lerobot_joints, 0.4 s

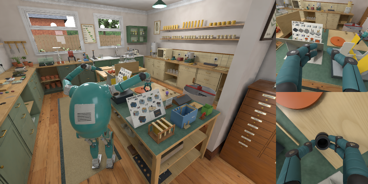R joints 61 122 -60 86 122 -64 80, 400 -640 110, 15 -1 -99, -12 -99 0, 29, tips 0 -23 145, 12 24 146, -12 23 146. L joints 99 58 -29 117 -107 64 -60, 537 -1 389, 57 -74 -36, -79 -61 0, 25, tips 0 21 146, 12 -20 147, -12 -20 147. Torso joints 392. Base. Camera -1069 -433 792, 90 -4 -43, -5 -100 -1
{"right_j1.pos": 61.3, "right_j2.pos": 121.8, "right_j3.pos": -60.5, "right_j4.pos": 85.9, "right_j5.pos": 121.9, "right_j6.pos": -64.0, "right_j7.pos": 80.3, "right_grip.pos": 23, "right_thumb_x.pos": 0.0, "right_thumb_y.pos": -23.0, "right_thumb_z.pos": 145.0, "right_index_x.pos": 11.5, "right_index_y.pos": 23.6, "right_index_z.pos": 146.4, "right_middle_x.pos": -11.5, "right_middle_y.pos": 23.4, "right_middle_z.pos": 146.4, "left_j1.pos": 99.3, "left_j2.pos": 58.3, "left_j3.pos": -28.6, "left_j4.pos": 117.1, "left_j5.pos": -106.9, "left_j6.pos": 64.3, "left_j7.pos": -60.0, "left_grip.pos": 19, "left_thumb_x.pos": 0.0, "left_thumb_y.pos": 21.4, "left_thumb_z.pos": 145.6, "left_index_x.pos": 11.5, "left_index_y.pos": -20.3, "left_index_z.pos": 146.5, "left_middle_x.pos": -11.5, "left_middle_y.pos": -20.0, "left_middle_z.pos": 146.9, "t1.pos": 392.0, "forward.pos": 0.0, "left.pos": 0.0, "turn_left.pos": 0.0}

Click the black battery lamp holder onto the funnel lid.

{"right_j1.pos": 62.3, "right_j2.pos": 127.1, "right_j3.pos": -54.8, "right_j4.pos": 95.5, "right_j5.pos": 121.1, "right_j6.pos": -67.5, "right_j7.pos": 88.8, "right_grip.pos": 11, "right_thumb_x.pos": 0.0, "right_thumb_y.pos": -8.1, "right_thumb_z.pos": 140.2, "right_index_x.pos": 11.5, "right_index_y.pos": 11.6, "right_index_z.pos": 143.5, "right_middle_x.pos": -11.5, "right_middle_y.pos": 13.1, "right_middle_z.pos": 143.6, "left_j1.pos": 99.3, "left_j2.pos": 58.2, "left_j3.pos": -28.6, "left_j4.pos": 117.1, "left_j5.pos": -106.9, "left_j6.pos": 64.3, "left_j7.pos": -60.0, "left_grip.pos": 19, "left_thumb_x.pos": 0.0, "left_thumb_y.pos": 21.7, "left_thumb_z.pos": 145.1, "left_index_x.pos": 11.5, "left_index_y.pos": -20.3, "left_index_z.pos": 146.4, "left_middle_x.pos": -11.5, "left_middle_y.pos": -20.5, "left_middle_z.pos": 146.8, "t1.pos": 392.0, "forward.pos": 0.1, "left.pos": 0.0, "turn_left.pos": 0.0}
